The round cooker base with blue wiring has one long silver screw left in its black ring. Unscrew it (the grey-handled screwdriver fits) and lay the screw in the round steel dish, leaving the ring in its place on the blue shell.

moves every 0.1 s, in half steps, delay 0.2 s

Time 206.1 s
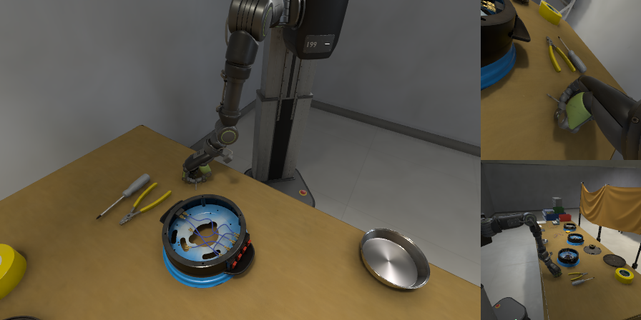C541 R463647387501599486400500491000t519542595i522558596m507550571r488546564l474544558e505529411

Rm500500497r500500498l501500498
Rt500503500m500500497r500500498
Rr500500498l500500498
Rm500500497r500500498l500500498
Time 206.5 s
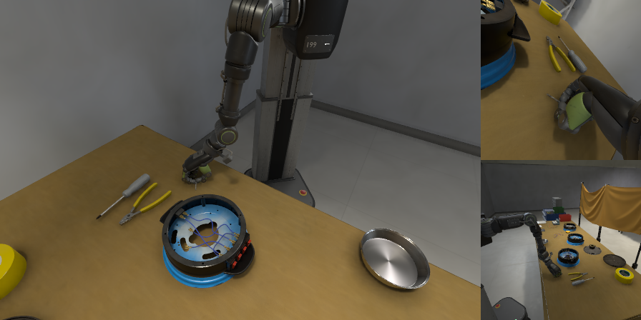C541 R463648387501599486400500491000t519542594i522557595m507550567r488546561l475544555e505529411

hold
R501502502m500500498r500500498l500500498
R501498502m500500498r500500498
R501496502
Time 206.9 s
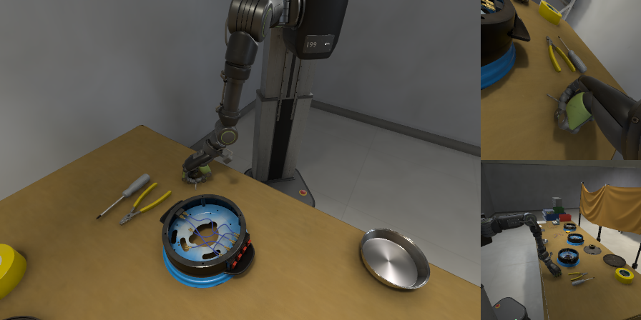C541 R463648387501599486400500491000t519542594i522557595m507550564r488546559l475544553e505529411

R500492500
R501488502m500501499r500501498l500501499
R501486502
R501486502
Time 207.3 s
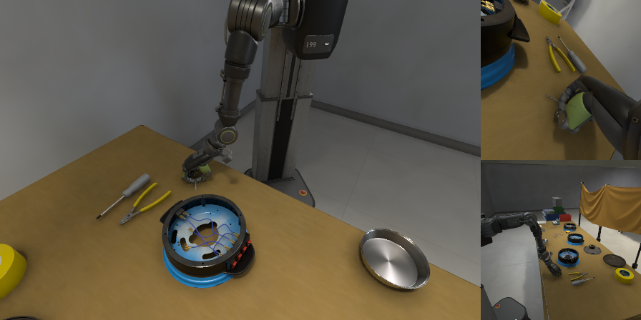C541 R463647387501599486400500491000t519542595i522557596m507550562r488546557l475544552e505529411

R500484500r500501499l500501500
R501486502t500501501i501497498
R501488502t500500501m500500501r500500501l500500501
Ri500497498m500499502
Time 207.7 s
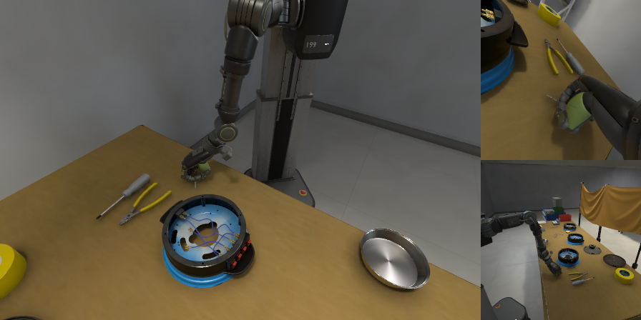C541 R463644387501599486400500492000t519542595i522557596m507551561r488548555l474545551e505526412

Rt500501500r500499502l500499502
R501498502m500500502
hold
hold
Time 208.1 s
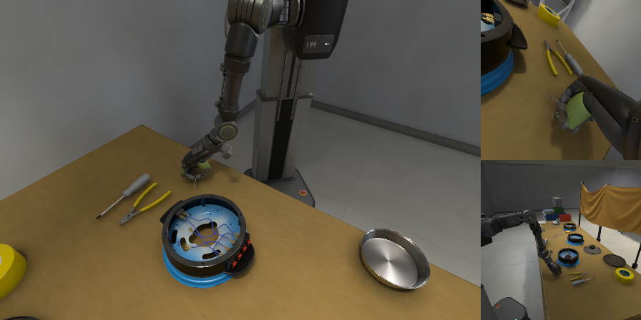C541 R463643387501599486400500492000t519541596i522557596m507550563r488547557l474545552e505525412

R501482502
R503462501
R508438497500498500500
R520426490501494502500
R546426476503486505500t500502500
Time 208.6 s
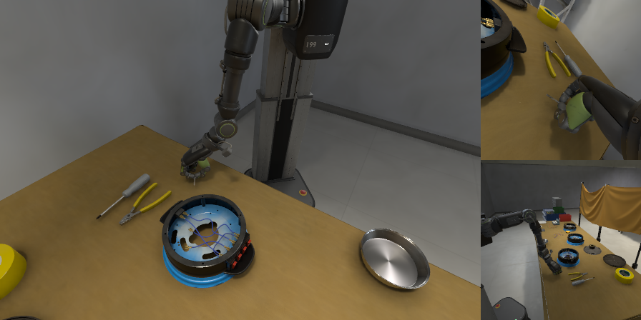C541 R463640387501599486400500492000t519541596i522557596m507550564r488547557l474544553e505522412

R571436459505476508500t500503499i501497497
R592450447508470509500i501496497m500500499r500501499l500501499
R598460442509468511500t500504498m500500498
R602468440509468511500t500502500i500497498
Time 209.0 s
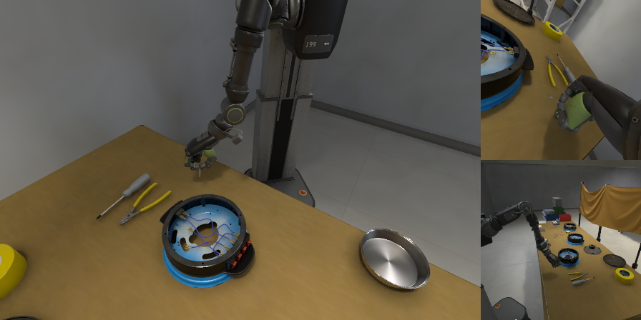C541 R471627382499599488402497483000t519542596i522557596m507550564r488547557l474544553e514510413

R600468441508468512500t500501500m500499500
R600468441506466510500m500500501r500500501l500500501
R600466441508466509500m500500502
R602466440509466511500l500499501
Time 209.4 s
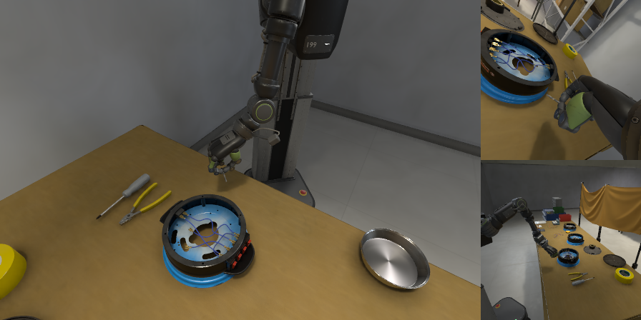C541 R490620370494600493408492462000t519542596i522557596m507550563r488548557l474545552e529506414

R600466441509466511500
R601468443506466510500
R601468443505466508500r500499500
R602466447504466507500
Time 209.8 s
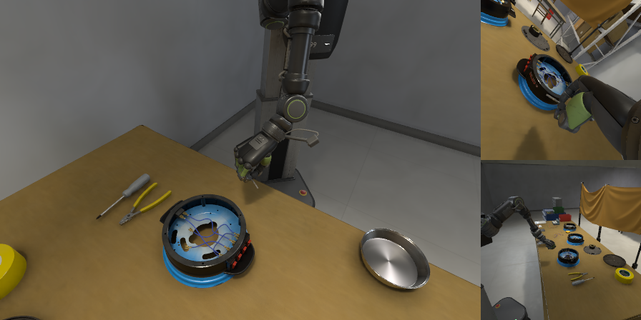C541 R509613359488599497420489441000t519542596i522557596m507550564r488548558l474545553e535504416

R601464450502464503500
R602460452498462497500
R601458455493462493500
R603458456491460489500e515490509
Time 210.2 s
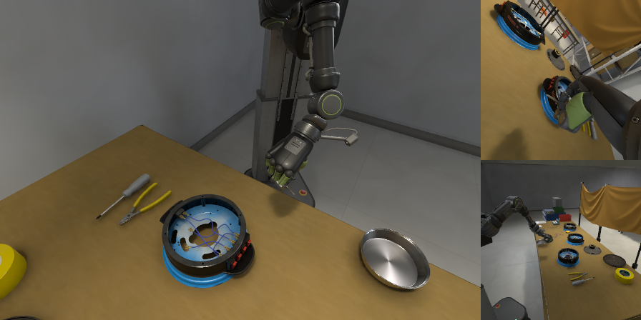C541 R529607347484599497437487424000t519542596i522557596m507550564r488547558l474544553e538504416

R602458459491460489500t500502499e516494506
R603458456492460488500e509498504
R601458457492462488500
R601458457492462488500t501503499i501496498m500500499r500501499l500501499
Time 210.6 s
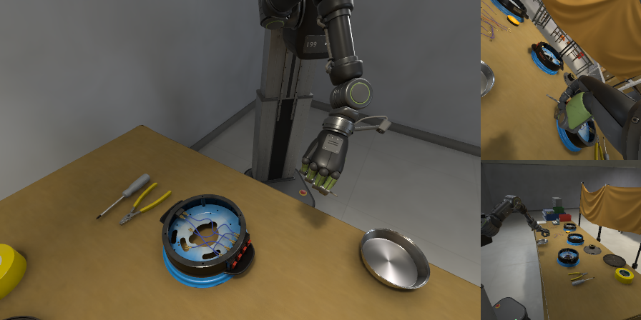C541 R549599338491599489458487410000t519542596i522557596m507550564r488547558l474544553e541502418

R599458458492462491500t501503498i501496497m500500498
R593462460492464491500t501504498i501495497r500501498
R583466464494466490500m500500498l500500499
R572470468494470490500t500504498i501494496
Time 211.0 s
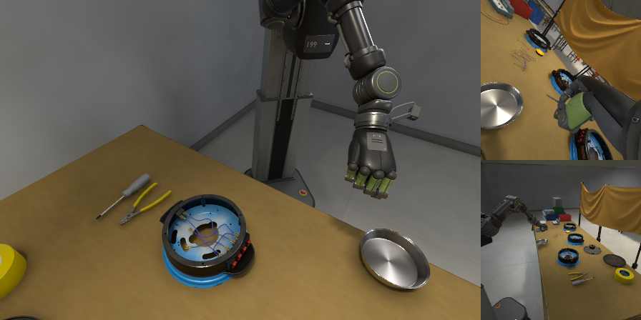C541 R569591328501599484482484403000t519542596i522557596m507550564r488548557l474545552e541504417

R563472472495476492500l500500499
R548480479496482493500
R536484486497486495500
R520490494i501495496
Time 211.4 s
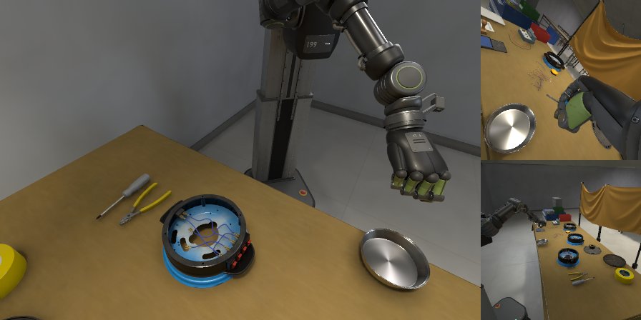C541 R584585321510598481501481402000t519542596i522557596m507550562r488548556l474545551e540510414

Rt500502499i501496497
Rt500501500i501497498m500500501r500500501l500500501
Rm500500502
Rr500499502l501500502
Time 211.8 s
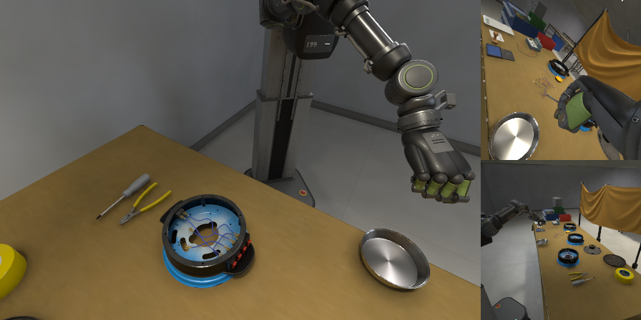C541 R589583319514597481507480402000t519542596i522557596m507550562r488548556l474545551e539513413

R501502502m500500502
R501510502e503510501
R499522503e503524501
R499536503e501538502
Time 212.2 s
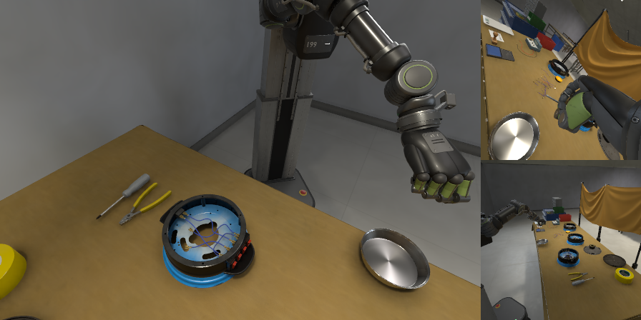C541 R589583319514597481507479402000t519542596i523557596m507550564r488547557l474545553e539513413

R501546502e500548500
R501554502e503552498
R501554502e503550498
R502546503e502544499
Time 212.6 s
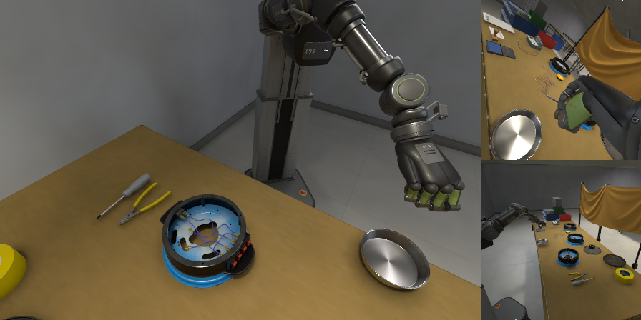C541 R589590319514597481507479402000t519542596i523557596m507550564r488547558l475545553e540520413

R502538503e500540500
R500536504e500540500
R499540503e498544501
R501542502e500546500
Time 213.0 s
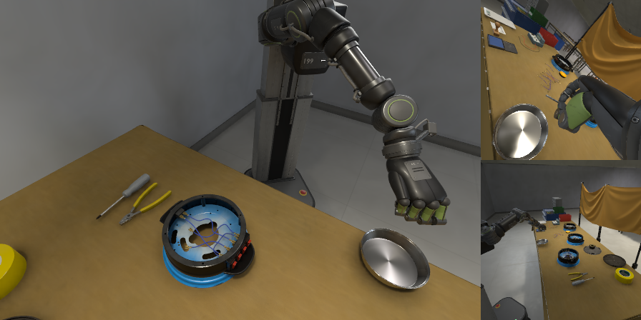C541 R589600319514597481507479402000t519542596i523557596m507550564r488547558l475545553e540529412

R501544502e500546500
R501544502e500546500
R499542503e500546500
R501542502e500546500
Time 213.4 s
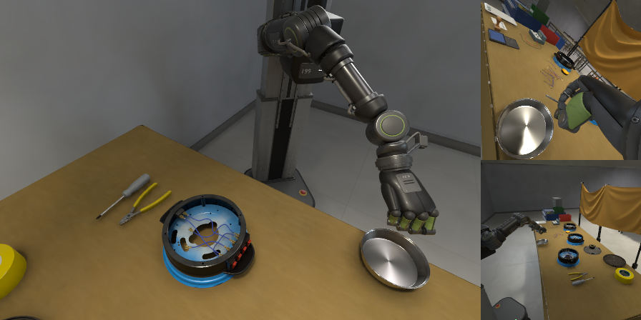C541 R589609319514597481507479402000t519542596i523557596m507550564r488547558l475545553e540537412

R501542502e500546500
R501542502e500544500
R501542502e500544500
R499536503e498540501
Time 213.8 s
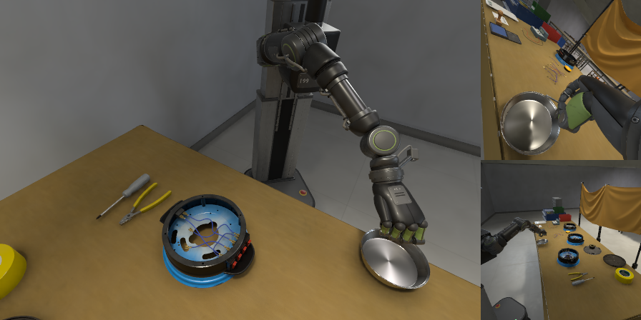C541 R589617319514597481507480402000t519542596i523557596m507550564r488547558l475545553e540546412

R501526502e497536502
R501512502e496522500
hold
hold
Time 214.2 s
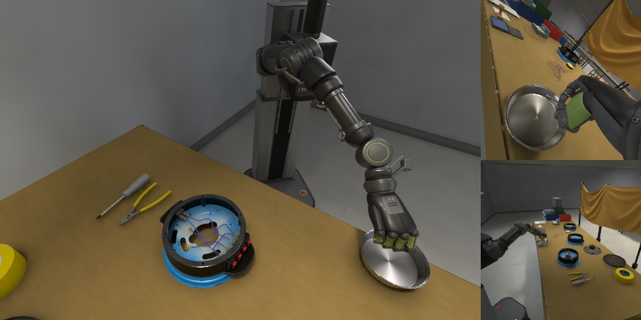C541 R589625319514597481507480402000t519542596i523557596m507550564r488547558l475545553e540554413

R499500503
hold
hold
R507510503
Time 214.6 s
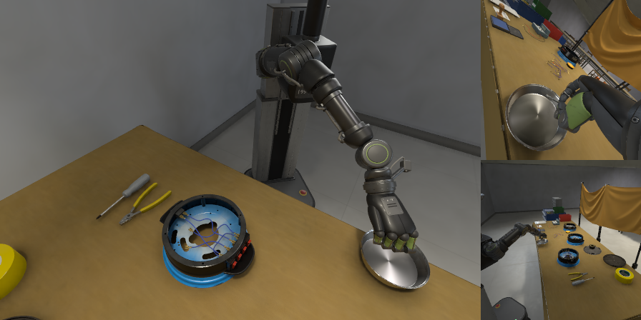C541 R589626319514597481507479402000t519542596i523557596m507550564r488547558l475545553e540555413

R512522504
R518538505500498500500
R518546505
R512548504
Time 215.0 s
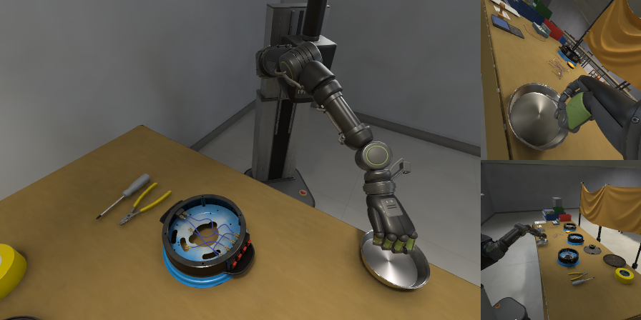C541 R589628319514597481507480402000t519542596i523557596m507550564r488547558l475545553e541557412

R505544504
R501532502
R501524502
R501512502
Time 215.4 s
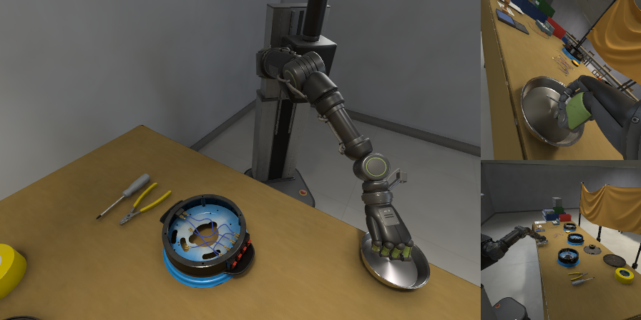C541 R592637320514597481508480402000t519542596i523557596m507550564r488547558l475545553e544563412

hold
hold
hold
hold
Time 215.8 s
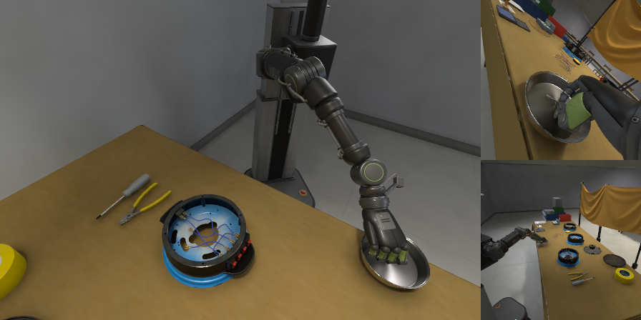C541 R592640320514597481508480402000t519542596i523557596m507550564r488547558l475545553e545565411

R501500502
R501506502
R501510502
R501510502
R498508501
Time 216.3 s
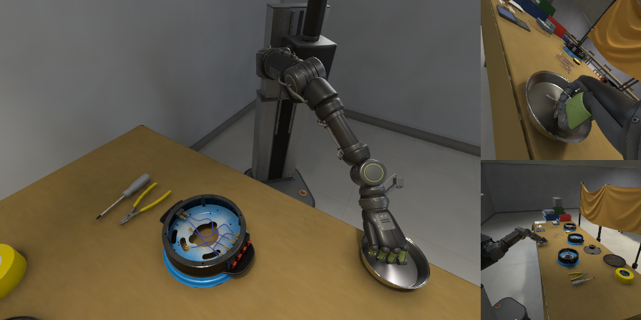C541 R592641320514597481508480402000t519542596i523557596m507550564r488547558l475545553e545565411

R499508503
R499508503
R501508502
R501498502t501502500i500496497
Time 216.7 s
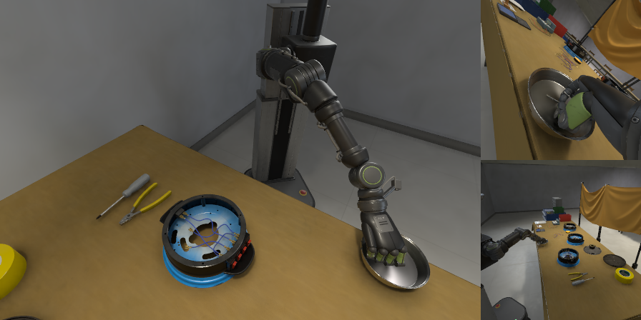C541 R592643320514597481508480402000t519542596i523557596m507550564r488547558l475545553e545567411

hold
Rt501501500m500500499
hold
hold
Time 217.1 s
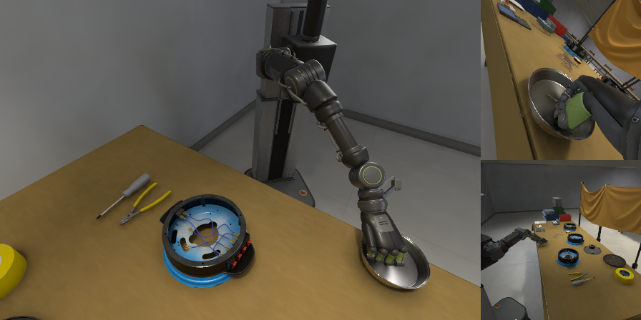C541 R592643320514597481508480402000t519542596i522557596m507550564r488547558l475545553e545567411

hold
Rt500501500i500498499
Rt500501500i500499500
Rt500499500i500501500
Rt500498500i500502500
Rt500497500i500502500
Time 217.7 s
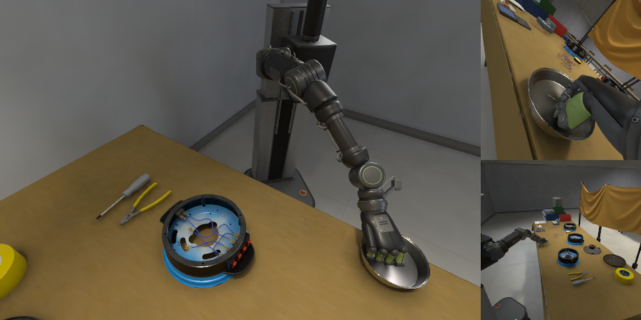C541 R592643320514597481508480402000t519542596i522558597m507550564r488547558l475545553e545567411

Rt500496500i499503500
Rt500490501i499509501m500500503r500500502l500500501
Rt500485500i498512501m500500504r500499503l500500502
Rt499482502m500500505r500498503
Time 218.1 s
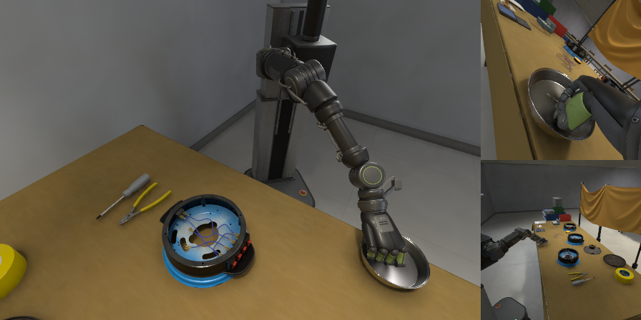C541 R592643320514597481508480402000t519540596i522560597m507550564r488547558l475545553e545567411

Rt498483502m500500504r500500504l500499503
Rt499487502l500499503
R501508502t499491501m500500502
R501508502498500501500
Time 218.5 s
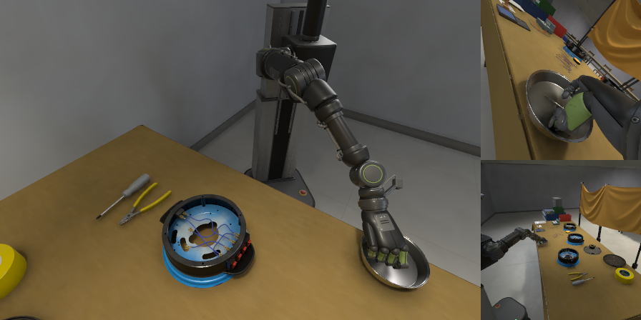C541 R592642320514597481508479402019t519526596i520571598m507550569r488546561l475545555e545566411

Rt499497500
Rt499499500
Rt499500499
Rt499502499
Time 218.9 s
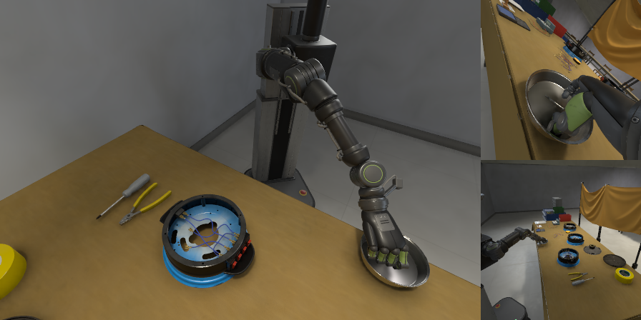C541 R592642320514597481508479402025t518520598i520572598m507550571r488547563l474544558e545566411

Rt500502499
Rt500503499
Rt500503499
Rt500503499
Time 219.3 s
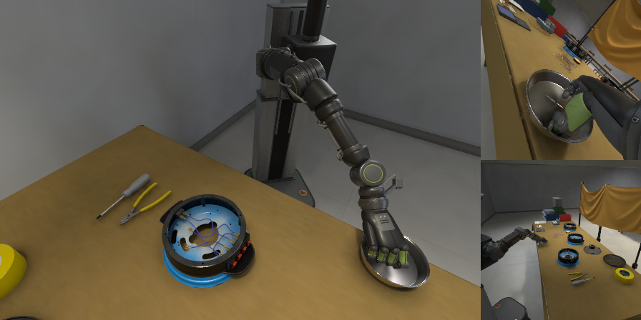C541 R592642320514597481508480402023t518522597i520572598m507550571r488547563l474544558e545566411

Rt500503499
Rt500503499
hold
hold
